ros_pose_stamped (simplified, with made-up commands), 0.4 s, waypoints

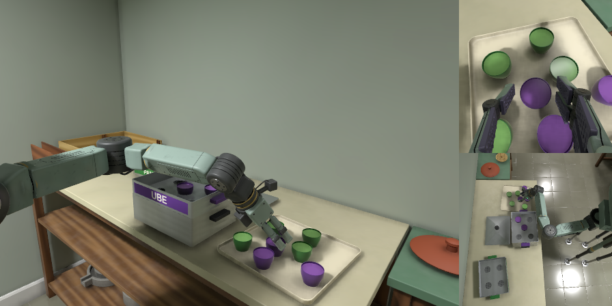R 831 -229 63, 61 -11 -79, -18 -98 0, 64. Base. Camera 265 -701 485, 63 73 -27, 76 -64 2
pose: {position: {x: 0.8307, y: -0.2288, z: 0.0635}, orientation: {x: 0.941, y: -0.087, z: 0.325, w: 0.030}}
gripper: {position: 0.0639}
base: {forward: 0.0000, left: 0.0000, turn_left: 0.000}

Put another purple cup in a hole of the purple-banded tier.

pose: {position: {x: 0.8309, y: -0.2289, z: 0.0486}, orientation: {x: 0.941, y: -0.088, z: 0.325, w: 0.030}}
base: {forward: 0.0001, left: -0.0002, turn_left: 0.000}
